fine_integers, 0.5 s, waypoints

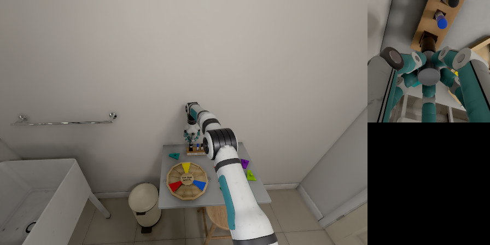R 779 125 923, 0 0 -100, -88 47 0, 23, tips 0 -19 147, 18 -6 147, 12 16 147, -12 16 147, -19 -6 147. Base. Camera 31 187 1651, 79 -1 -61, -1 -100 0
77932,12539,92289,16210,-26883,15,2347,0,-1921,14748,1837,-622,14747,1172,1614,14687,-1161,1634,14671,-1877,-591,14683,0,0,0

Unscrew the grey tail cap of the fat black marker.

77897,12537,92244,7227,-30560,-99,3210,0,-2441,14672,2343,-735,14720,1500,2118,14665,-1444,2039,14617,-2402,-786,14665,-14,-19,0
